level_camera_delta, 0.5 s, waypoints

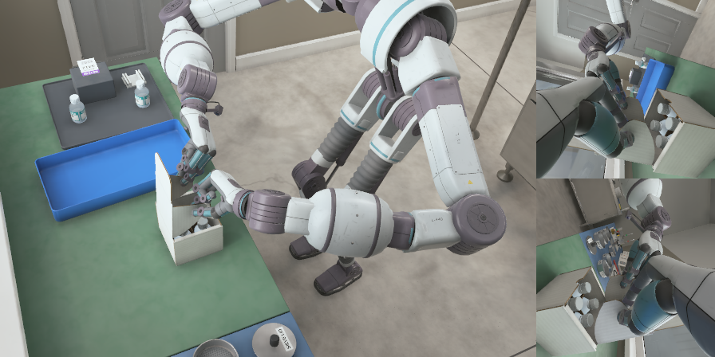R -160 1044 975, -45 70 -55, 53 -29 -80, 0, tips 22 47 152, 26 64 154, 9 56 79. L -119 1049 885, -71 71 3, 25 29 -93, 0, tips 23 -46 151, 25 -64 154, 9 -56 78. Base. Camera 1234, 4 73 68, 100 -5 0

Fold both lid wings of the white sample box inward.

R517524513496494510500t508520493i502481492m500500500 L519523506495507510500t501482493i504520491m500500500 B501500500
